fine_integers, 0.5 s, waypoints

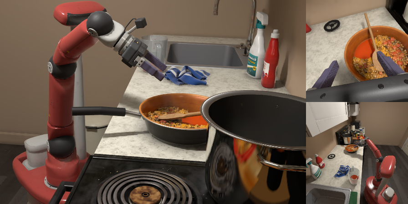R 565 104 1058, 58 58 -58, 71 -71 0, 90. Camera 1326 -572 1360, -71 60 -37, 64 77 3
56469,10359,105826,-23257,-9667,-12023,9038

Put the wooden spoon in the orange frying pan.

done
